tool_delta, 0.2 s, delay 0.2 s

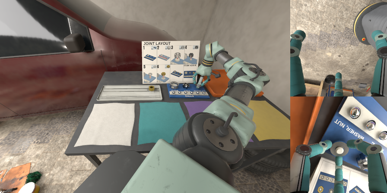R 380 446 621, 0 100 0, -100 0 -2, 38, tips 0 -25 147, 24 15 146, -23 14 147. L -489 312 -199, 0 100 0, 62 0 79, 142, tips 0 82 147, 71 -41 147, -71 -41 147. Base. Head -52 42. Camera 483, 0 67 74, 100 0 0

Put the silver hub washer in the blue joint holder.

R501500507500500500485t500503499i494498498m506498498 L500500500500500500500 B500500500
